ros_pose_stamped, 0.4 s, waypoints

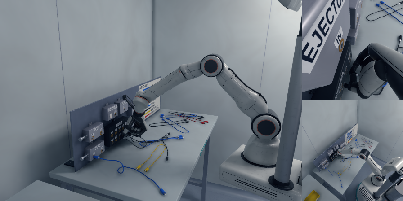R 777 194 893, 36 46 -81, 19 -89 -42, 0, tips 20 54 155, 27 79 158, 9 64 88, -14 62 79, -31 60 72. Base. Camera -178 1092 1471, 62 -74 -26, -77 -64 1
pose: {position: {x: 0.7773, y: 0.1942, z: 0.8933}, orientation: {x: -0.950, y: -0.051, z: -0.203, w: 0.232}}
gripper: {position: 0.0000}
thumb: {thumb_x: 0.0205, thumb_y: 0.0539, thumb_z: 0.1551}
index: {index_x: 0.0265, index_y: 0.0788, index_z: 0.1585}
middle: {middle_x: 0.0092, middle_y: 0.0640, middle_z: 0.0884}
ring: {ring_x: -0.0143, ring_y: 0.0618, ring_z: 0.0788}
little: {little_x: -0.0313, little_y: 0.0597, little_z: 0.0716}
base: {forward: 0.0000, left: 0.0000, turn_left: 0.000}

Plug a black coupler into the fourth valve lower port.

pose: {position: {x: 0.7858, y: 0.1986, z: 0.8978}, orientation: {x: -0.949, y: -0.054, z: -0.207, w: 0.233}}
thumb: {thumb_x: 0.0263, thumb_y: 0.0728, thumb_z: 0.1452}
index: {index_x: 0.0298, index_y: 0.0598, index_z: 0.1467}
middle: {middle_x: 0.0092, middle_y: 0.0641, middle_z: 0.0887}
ring: {ring_x: -0.0145, ring_y: 0.0619, ring_z: 0.0787}
little: {little_x: -0.0314, little_y: 0.0603, little_z: 0.0710}
base: {forward: 0.0001, left: 0.0001, turn_left: 0.000}
